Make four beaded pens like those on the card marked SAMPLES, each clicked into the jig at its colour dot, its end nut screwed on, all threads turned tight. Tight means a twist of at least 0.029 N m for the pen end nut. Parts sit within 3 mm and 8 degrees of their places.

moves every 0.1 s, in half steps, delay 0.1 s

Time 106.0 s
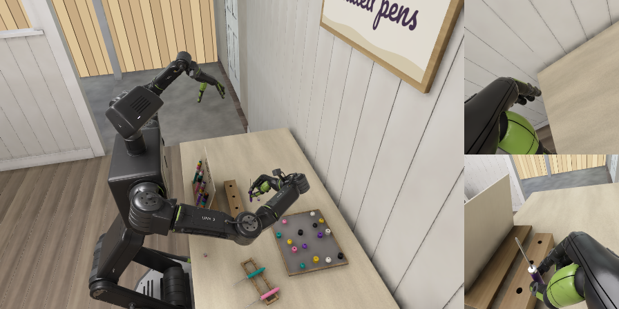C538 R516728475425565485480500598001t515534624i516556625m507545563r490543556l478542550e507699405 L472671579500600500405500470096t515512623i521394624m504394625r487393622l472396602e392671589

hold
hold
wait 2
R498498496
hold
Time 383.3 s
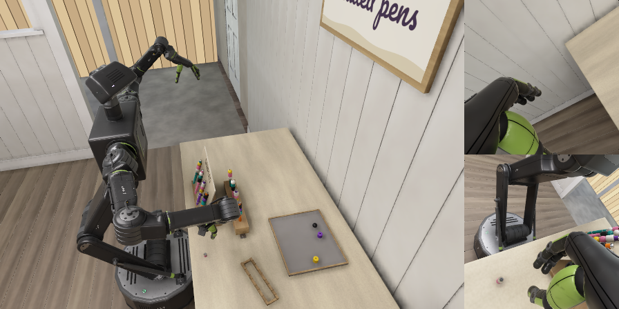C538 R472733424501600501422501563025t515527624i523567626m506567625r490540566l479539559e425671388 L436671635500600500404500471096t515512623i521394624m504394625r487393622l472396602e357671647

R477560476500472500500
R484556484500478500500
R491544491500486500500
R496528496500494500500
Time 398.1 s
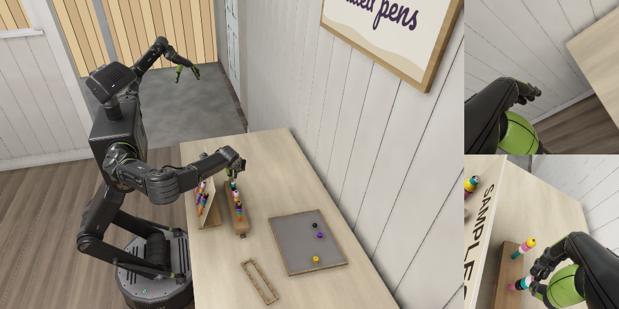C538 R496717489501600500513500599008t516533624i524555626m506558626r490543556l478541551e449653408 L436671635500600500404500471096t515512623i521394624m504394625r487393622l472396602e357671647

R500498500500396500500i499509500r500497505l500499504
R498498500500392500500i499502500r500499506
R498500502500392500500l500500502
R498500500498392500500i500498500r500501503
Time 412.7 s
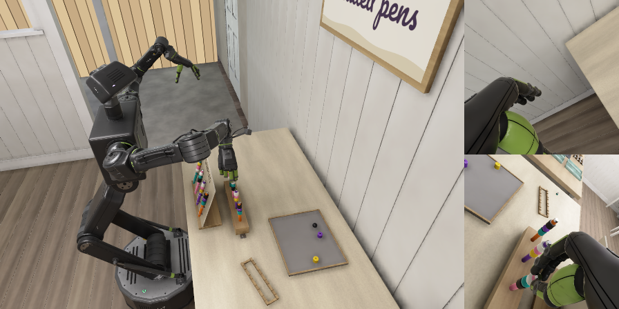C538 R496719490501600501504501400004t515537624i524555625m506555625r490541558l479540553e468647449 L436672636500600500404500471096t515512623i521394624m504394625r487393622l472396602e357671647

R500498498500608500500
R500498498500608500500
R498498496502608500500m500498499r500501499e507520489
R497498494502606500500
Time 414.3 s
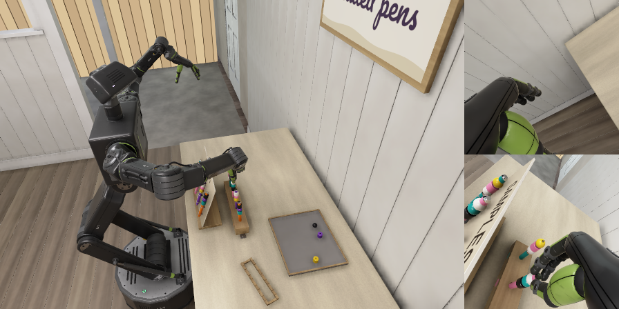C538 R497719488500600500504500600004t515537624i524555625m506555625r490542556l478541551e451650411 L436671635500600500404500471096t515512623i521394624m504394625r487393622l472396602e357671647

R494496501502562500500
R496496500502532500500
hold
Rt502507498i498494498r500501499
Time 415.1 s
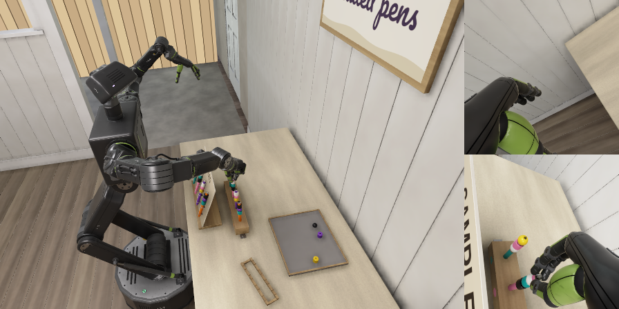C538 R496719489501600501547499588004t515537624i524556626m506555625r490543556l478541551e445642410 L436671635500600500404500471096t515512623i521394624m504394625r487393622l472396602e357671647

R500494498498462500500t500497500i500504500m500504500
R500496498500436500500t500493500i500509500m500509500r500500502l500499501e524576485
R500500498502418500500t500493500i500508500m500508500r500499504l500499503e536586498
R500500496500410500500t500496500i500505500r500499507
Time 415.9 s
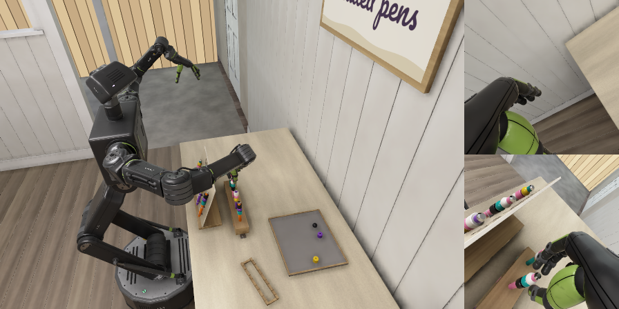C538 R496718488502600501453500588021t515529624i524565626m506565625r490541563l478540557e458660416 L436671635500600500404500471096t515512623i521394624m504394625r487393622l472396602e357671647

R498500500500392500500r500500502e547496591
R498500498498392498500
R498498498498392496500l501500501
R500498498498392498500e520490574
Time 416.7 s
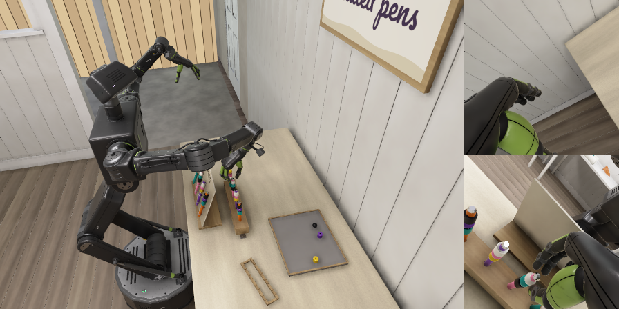C538 R496718490501600503413502450021t515529624i524565626m506565625r490541566l479539559e471655448 L436671636500600500404500471096t515512623i521394624m504394625r487393622l472396602e357671647

R498496496498392498500
R498498496500394498500e489472495
R500498498500394498500
R498498498500394500500
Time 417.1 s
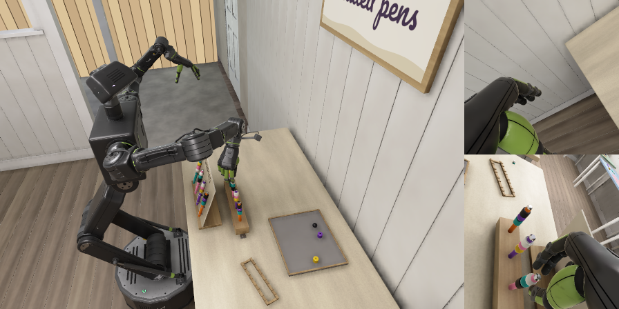C538 R496718490501600502476502403021t515529624i524565626m506565625r490541566l479539560e469648450 L436672636500600500404500471096t515512623i521394624m504394625r487393622l472396602e357671647

R498498498500394500500
R498498496500394498500
R498498496500394498500
R498498496500394500500
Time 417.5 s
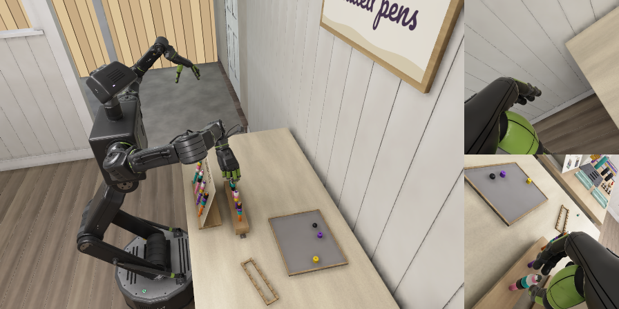C538 R496718489500600502553501415021t515529624i524565626m506565625r490541566l479539560e465644441 L436671636500600500404500471096t515512623i521394624m504394625r487393622l472396602e357671647

R498498496500394500500
R498498496500394500500
R498498496502394500500
R500498496502396498500e443530410
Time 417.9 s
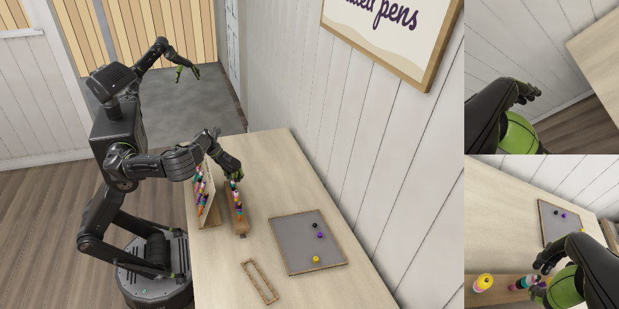C538 R496718489500600500598500479021t515529624i524565626m506565625r490541566l479539560e457647422 L436671635500600500404500471096t515512623i521394624m504394625r487393622l472396602e357671647

R500498496502406498500
R500498496502416500500
R502500496502422500500
R502500496502428500500
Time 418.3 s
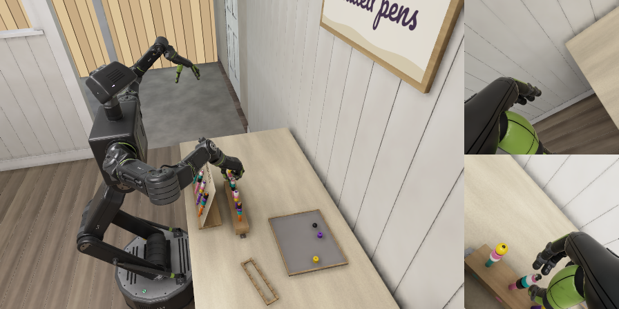C538 R495718489501600500587500549021t515529624i524565626m506565625r490541566l479539560e448652407 L436671635500600500404500471096t515512623i521394624m504394625r487393622l472396602e357671647

R502498498502442500500
R502496500502468500500
hold
hold
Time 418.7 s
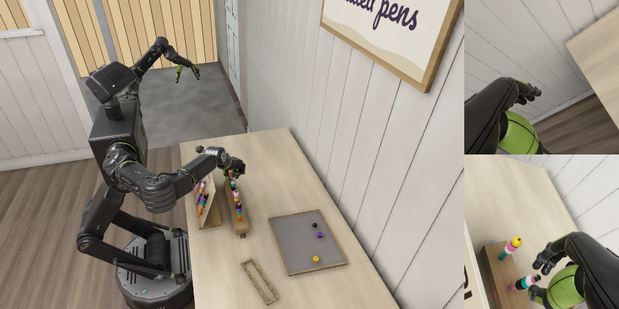C538 R496718489501600501560499580021t515529624i524565626m506565625r490541566l479539560e446656404 L436671635500600500404500471096t515512623i521394624m504394625r487393622l472396602e357671647

hold
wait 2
R500500496
R500502496
hold
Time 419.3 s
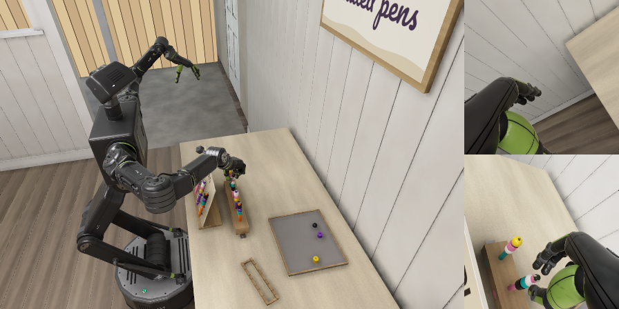C538 R496718489501600501560499580021t515529624i524565626m506565625r490541566l479539560e445656403 L436671635500600500404500471096t515512623i521394624m504394625r487393622l472396602e357671647

hold
R498498498
Rt500503500i500495500m500497500
R498496500t500505500i500494500m500495500
R496496500i500494500
Rt500504500i500493499m501495500
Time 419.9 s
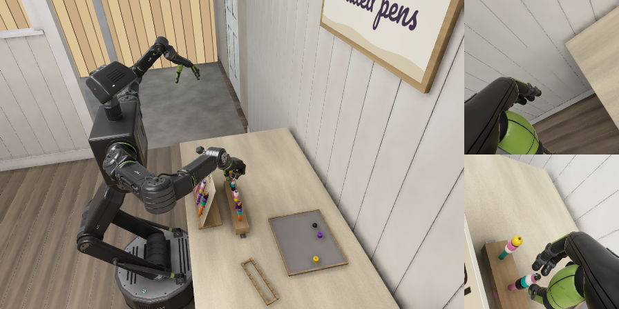C538 R496718489501600501560499580016t515531624i524562626m506563625r490541566l479539560e445656403 L436671635500600500404500471096t515512623i521394624m504394625r487393622l472396602e357671647

R498498498500502500500t500504500i500493500m501495500
R498500498500524500500t500504500i500494500m500495500
R498502498498550500500t500504500m500495500e507500505
R498500498500570500500t500504499i499497499m500498499e515512510
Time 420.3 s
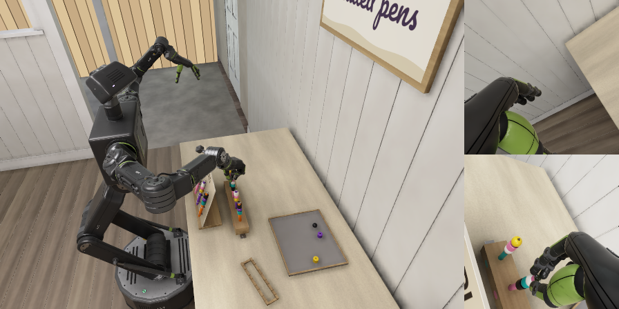C538 R496718489501600501566499576006t515535625i524555626m507557626r490541566l479539560e445655404 L436671635500600500404500471096t515512623i521394624m504394625r487393622l472396602e357671647

R498500498500584500500t501509497i498496498m500497498r500500498l500501498e531522523
R498500500500592500500t502515494i498494497m499494496r500500497l501500497
R500500502500600500500
R500500502500604500500t502513495r500500497l501501497
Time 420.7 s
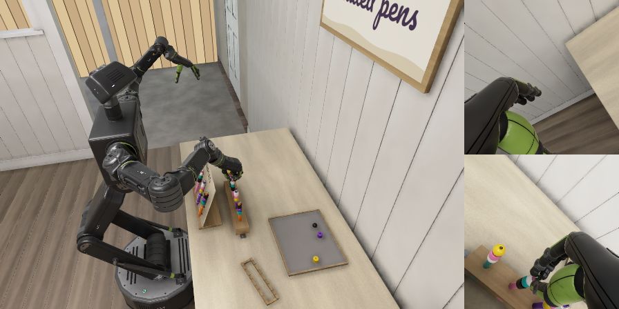C538 R495718489500600500596500526004t515537624i524554626m506557625r490541564l479539558e451658408 L436671635500600500404500471096t515512623i521394624m504394625r487393622l472396602e357671647

R498498502500608500500t502512496i498493497r500500497l501501497e559470596
R498498500500608500500e550466601
R498498498498606500500r500500497l500500498
R498500498498606502500e533478593
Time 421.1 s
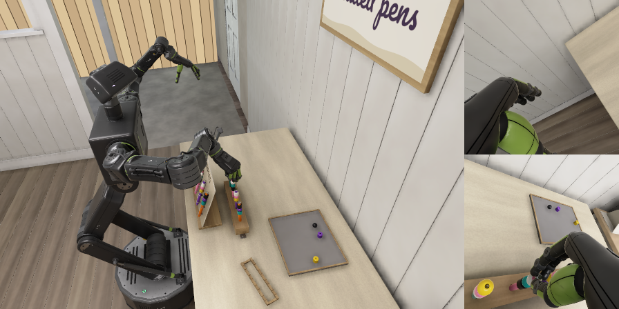C538 R496719489501600502587500450003t515537624i524554625m506557625r490541561l479540555e463652427 L436672636500600500404500471096t515512623i521394624m504394625r487393622l472396602e357671647

R498500498500608502500r500501497l500500498e520464590
R498498498500608502500e513470581
R498498498500606502500e509486563
R500498498500606502500r499501498l500501499e508494553
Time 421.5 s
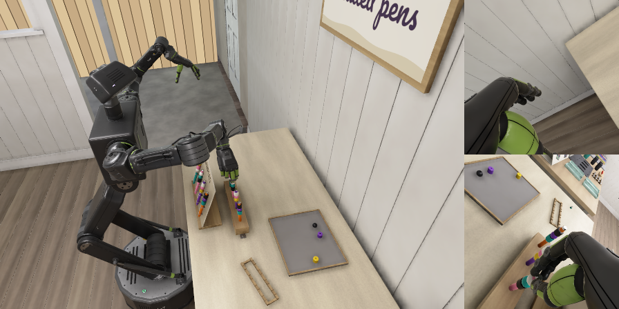C538 R496719489501600501525501403003t515537624i524553625m506557625r491541558l479540553e467647445 L436671636500600500404500471096t515512623i521394624m504394625r487393622l472396602e357671647

R502498498500604500500
R500498498500604500500
R498498496500604500500m500493497r500501499l500501499
R500498496502604500500e505518491
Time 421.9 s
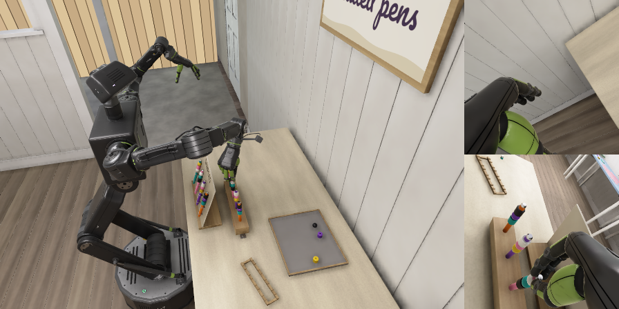C538 R496719490501600501448501414003t514537624i524553625m506557625r490542556l478541552e469649453 L436671636500600500404500471096t515512623i521394624m504394625r487393622l472396602e357671647

R500498496502606500500
R500498496502606500500
R498498496500604500500
R497498494500604500500
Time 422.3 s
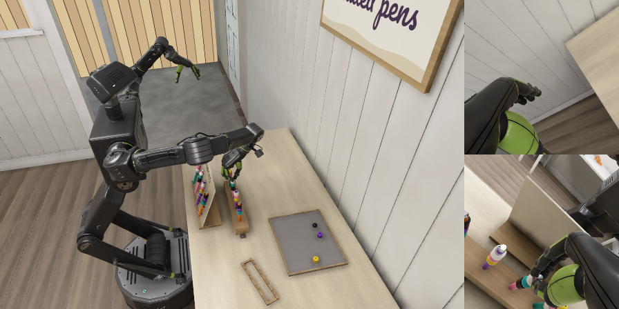C538 R496719490501600501403502477003t514537624i523553625m506557625r490543556l478542551e470652448 L436671636500600500404500471096t515512623i521394624m504394625r487393622l472396602e357671647

R497498494502606500500
R498498496502606500500i499496498
R498498496502606500500
R498498496500606500500e451504409
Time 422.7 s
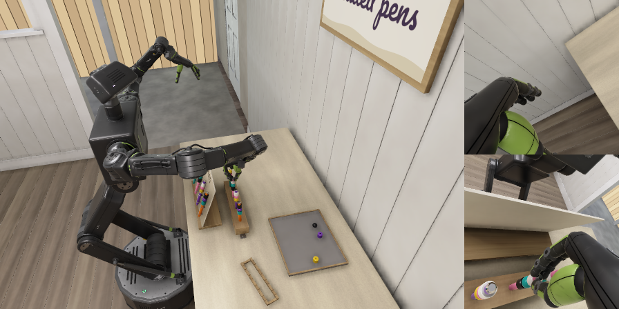C538 R496719489501600500421501561003t513537624i523552625m506557625r490543556l478542551e463652427 L436671635500600500404500471096t515512623i521394624m504394625r487393622l472396602e357671647

R496498496500604500500e446508412
R496498496502598498500e447508423
R496498498502584498500e453508439
R498496500502558498500e467508459
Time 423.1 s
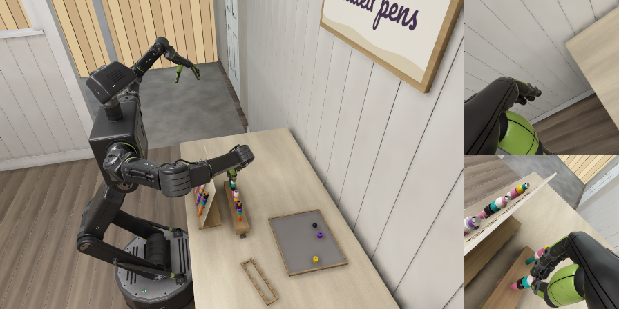C538 R496719489500600500477500597003t513537624i524553624m506557625r490543556l478542551e454653414 L436671635500600500404500471096t515512623i521394624m504394625r487393622l472396602e357671647

R498496500502528498500t504512496m499491496
hold
hold
R498498498500500500500
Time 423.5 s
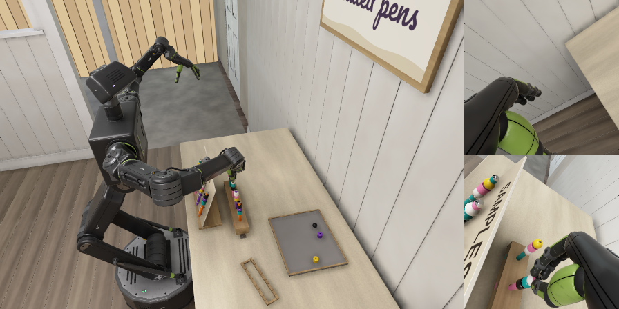C538 R496718489501600501504499600003t514537624i524553625m506557625r490543556l478542551e450654409 L436671635500600500404500471096t515512623i521394624m504394625r487393622l472396602e357671647

Rt502507498i499497499m500496498
R498496498t500501500i500499500m501500500
Rt500498500i500502500m500502500
R498496498t500496500i500504500m500504500
Rt500491500i500511500m500509500r500499502l500499501
Rt501490500i500513500m500510500r500499504l500498504
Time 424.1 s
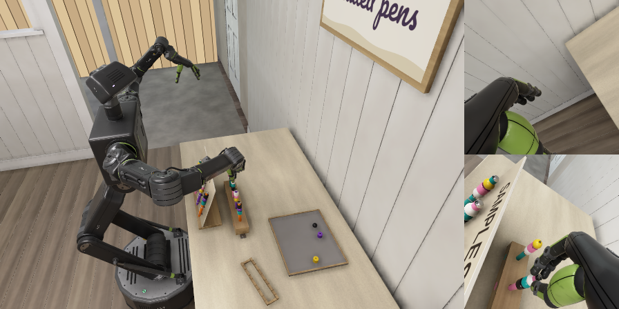C538 R496718489501600501504499600007t514535624i524555625m505559625r490543556l478542551e450654409 L436671635500600500404500471096t515512623i521394624m504394625r487393622l472396602e357671647

Rt501493500i500510500m501506500r500498508l500499503
R498494498i500504500l501499505
R498484498r500500504
R499470492500498500500m500499500r500500502l500500503
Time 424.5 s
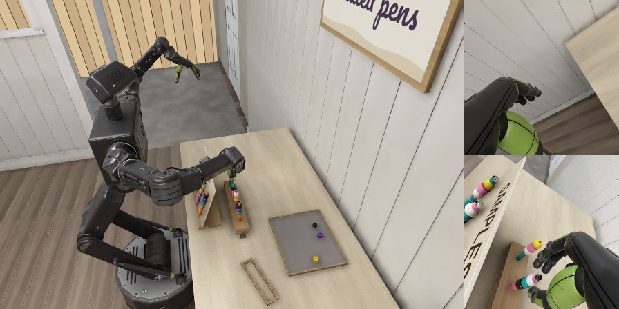C538 R496718489501600501504499600026t514527624i524567625m506568625r490540562l478540555e450654409 L436671635500600500404500471096t515512623i521394624m504394625r487393622l472396602e357671647

R501454478500496500500r500500502l500500502
R503452457500488500500l500500502
R505468437500474500500r500500502
R506488429500466500500
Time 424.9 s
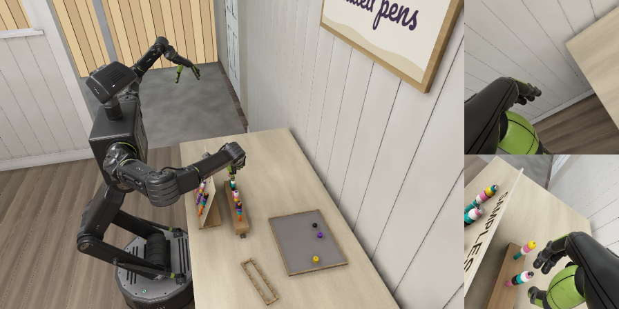C538 R497709483501600501497499600026t515526624i524567625m506567625r490540565l478540558e447654406 L436671636500600500404500471096t515512623i521394624m504394625r487393622l472396602e357671647

R506496433500462500500
R505500441500460500500l501499501
R506506445498460500500
R504508447498462500500
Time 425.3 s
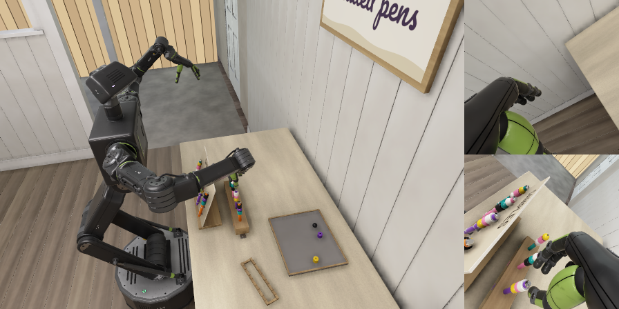C538 R498708470501600501472499596026t515526624i524567625m506567625r490541566l478540559e447657405 L436671635500600500404500471096t515512623i521394624m504394625r487393622l472396602e357671647

R504508447498462500500
R504508445498462500500
R504508445500462500500
R504510445500462500500
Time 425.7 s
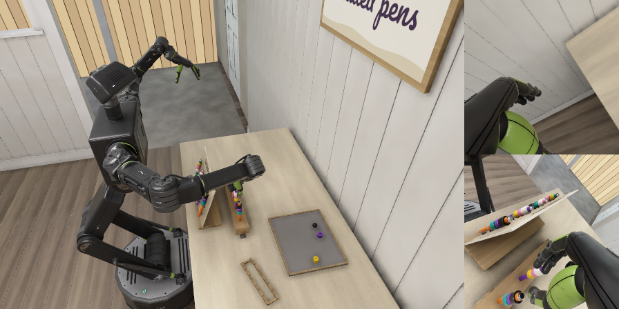C538 R500710458501600501446500584026t515526624i524567625m506567625r490540566l479539560e450659407 L436671635500600500404500471096t515512623i521394624m504394625r487393622l472396602e357671647

R504512445498462500500
R504512445498462500500e514498517
R504512447498460500500
R504510447498460500500
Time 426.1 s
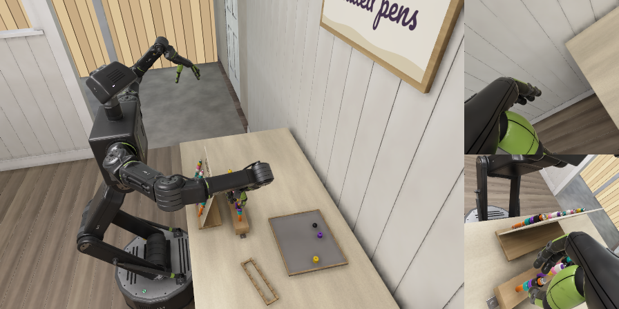C538 R501713447501600501424500565026t515526624i524567625m506567625r490540566l479539560e453660410 L436671635500600500404500471096t515512623i521394624m504394625r487393622l472396602e357671647

R504512447500462500500
R504514447500462500500
R504514447498462500500
R504514447498462498500
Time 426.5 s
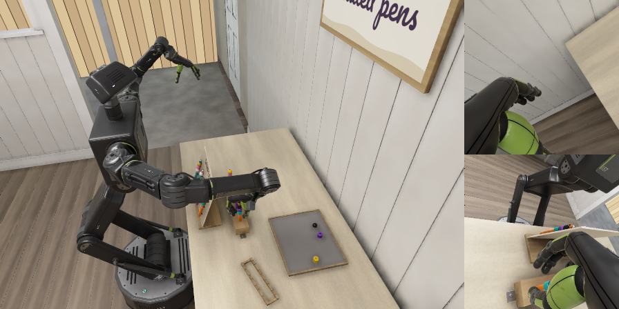C538 R503716435501600501409500541026t515526624i524567625m506567625r490540566l479539560e456661413 L436671635500600500404500471096t515512623i521394624m504394625r487393622l472396602e357671647

R504514447500462498500e509496511
R504514445500460500500e508492513
R504512447498460500500e507494511
R504514449498462500500e505500507
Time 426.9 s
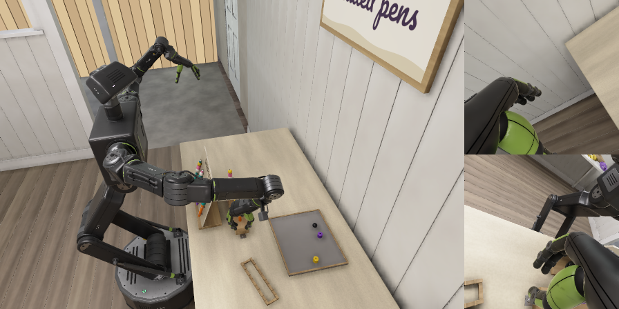C538 R504720424501600501401501513026t515526624i524567625m506567625r490540566l479539560e458661415 L436671635500600500404500471096t515512623i521394624m504394625r487393622l472396602e357671647

R504514447500462498500
R504514447500462498500
R502514447498462500500
R502516447498462500500
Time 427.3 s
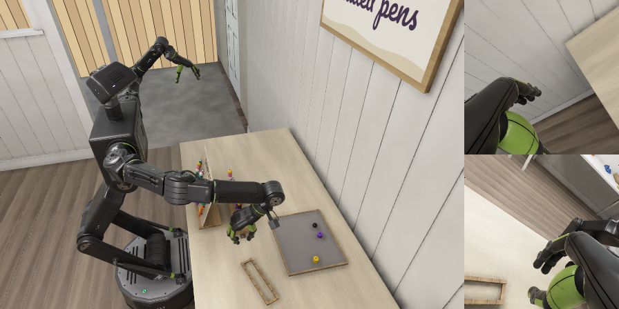C538 R506723413501600501401502484026t515526624i524567625m506567625r490540566l479539560e458661415 L436671635500600500404500471096t515512623i521394624m504394625r487393622l472396602e357671647

R504516447500462500500
R504516447500460500500
R504516447500460498500
R504516449500462498500
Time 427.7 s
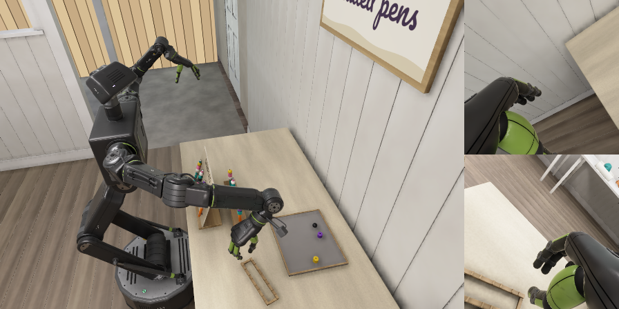C538 R507727401501600501410501456026t515526624i524567625m506567625r490540566l479539560e456663413 L436671635500600500404500471096t515512623i521394624m504394625r487393622l472396602e357671647

R504514449500462500500
R504516449498462500500e481514478
R504516449498462498500e479518472
R504516447500462498500e477516472
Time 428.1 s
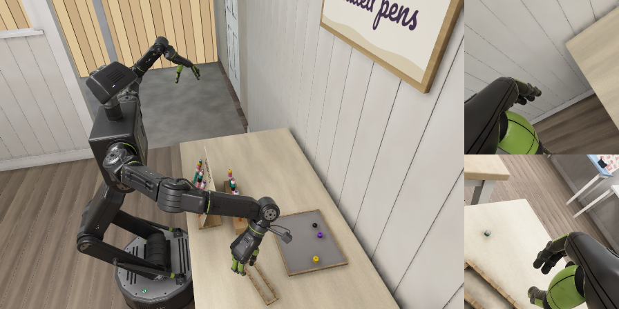C538 R508731390501600501427501432026t515526624i524567625m506567625r490540566l479539560e453664409 L436671635500600500404500471096t515512623i521394624m504394625r487393622l472396602e357671647

R504516447500462498500e475510475
R502518449500462500500e473516475
R503518451500462500500e471514475
R504520447500462498500e473518475
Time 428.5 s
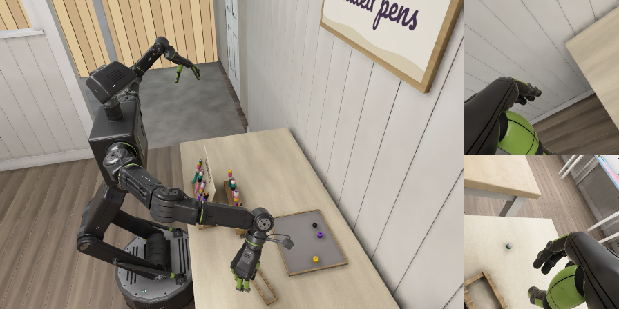C538 R510735379501600501449501414026t515526624i524567625m506567625r490540566l479539560e448668403 L436671635500600500404500471096t515512623i521394624m504394625r487393622l472396602e357671647

R504520445500462498500e473522475
R503526441498466498500e480518482
R505530437498472498500e489516491
R504530445500480498500
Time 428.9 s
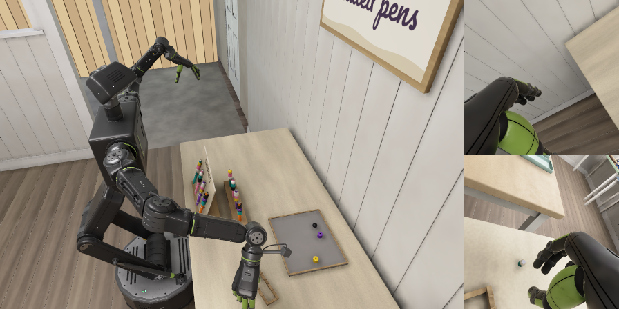C538 R511740367501600501475501403026t515526624i524567625m506567625r490540566l479539560e443672399 L436671635500600500404500471096t515512623i521394624m504394625r487393622l472396602e357671647

R502526464500490500500
R502516484
R500506496
R498500500500500498500
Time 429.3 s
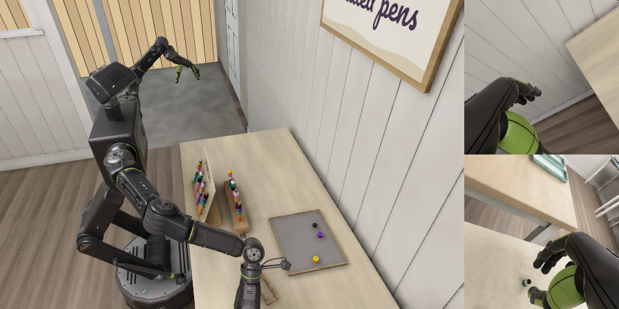C538 R512746358500600501484501401026t515526624i524567625m506567625r490540566l479539560e444675399 L436671635500600501404500471096t515512623i521394624m504394625r487393622l472396602e357671647

hold
hold
hold
hold
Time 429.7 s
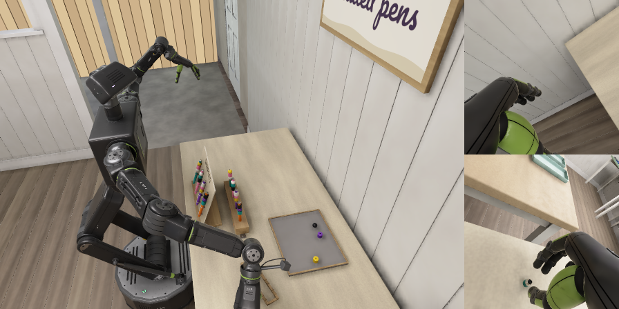C538 R512747358501600501484501401026t515526624i524567625m506567625r490540566l479539560e444675399 L436671635500600500404500471096t515512623i521394624m504394625r487393622l472396602e357671647

R500496504
hold
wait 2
R498504502
R496512502
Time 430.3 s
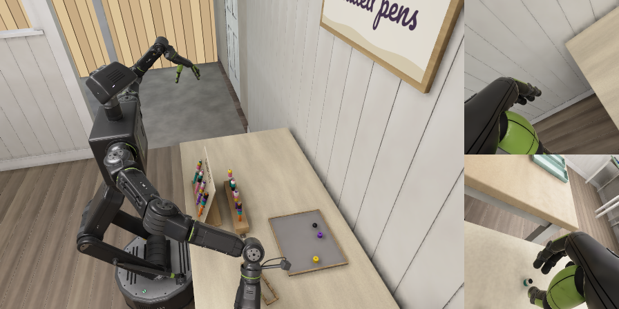C538 R512746358501600501484501401026t515526624i524567625m506567625r490540566l479539560e444675399 L436671635500600500404500471096t515512623i521394624m504394625r487393622l472396602e357671647

R496522502
R498528500
R498524500
R498516500
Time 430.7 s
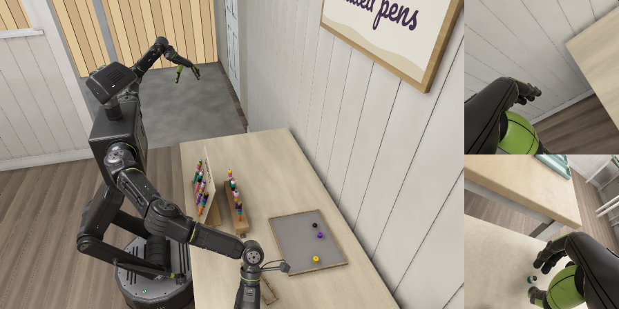C538 R512752359501600501484501401026t515526624i524567625m506567625r490540566l479539560e445677400 L436671635500600500404500471096t515512623i521394624m504394625r487393622l472396602e357671647

R498506500
hold
hold
Rt500504501i500497501m500495500
hold
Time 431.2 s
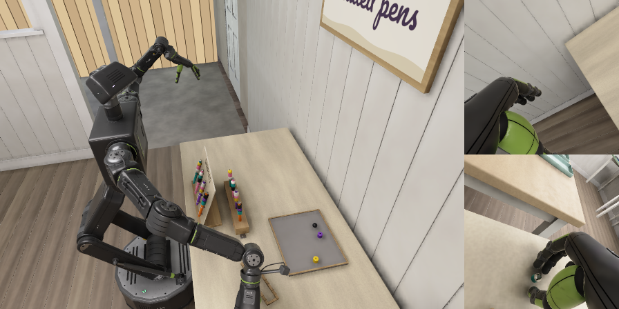C538 R512754359501600501484501401026t515526624i524567625m506567625r490540566l479539560e445678401 L436671635500600500404500471096t515512623i521394624m504394625r487393622l472396602e357671647

Ri500496500m500495500
Rt500505500i500493500m500495500
Rt500506500m500495500
Rt500506500i500494500m500495500
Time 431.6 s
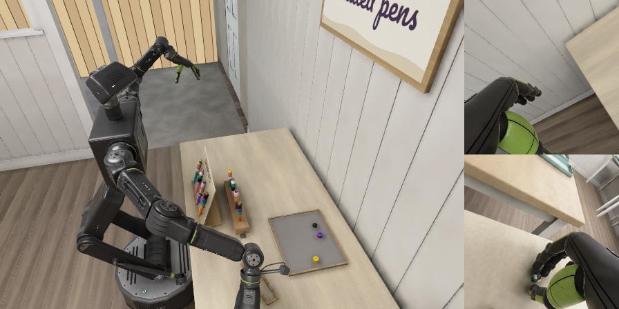C538 R512753359501600501484501401017t515530625i524562626m506561625r490540566l479539560e445678401 L436671635500600500404500471096t515512623i521394624m504394625r487393622l472396602e357671647

Rt500506500i500493500m500495500
Rt500506500i500493500m500495500
Rt500502499m500494499
Rt501506498i499497499m500498499r500500499
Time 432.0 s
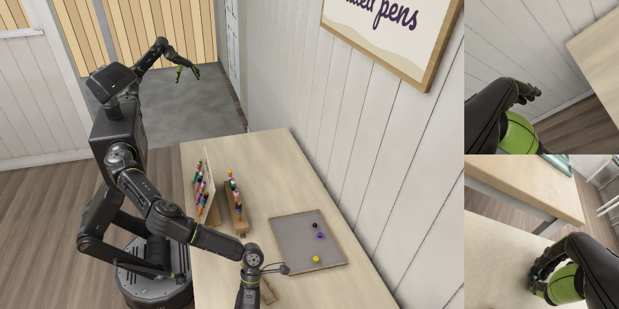C538 R512753359501600501484501401006t515535625i525556627m506555626r490540566l479539560e445678400 L436671635500600500404500471096t515512623i521394624m504394625r487393622l472396602e357671647

Rt501511496i498496497m500497497r500500497l500500498
Rt501513496m500498498
R498494502i499495498r500500497l501500497
R500482502t501510497r500500497l501501497
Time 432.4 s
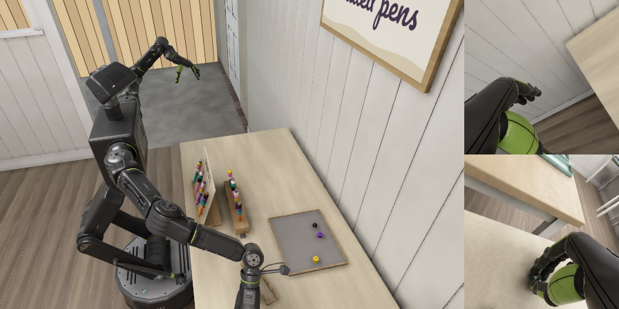C538 R512753359501600501484501401004t515536625i524555626m506555625r490540564l479539558e445678400 L436671635500600500404500471096t515512623i521394624m504394625r487393622l472396602e357671647

R498462502500498500500i498494498m499496498r500500497
R497440506
R495426523500492500500t502508498r500500497l500500498
R493422549500480500500
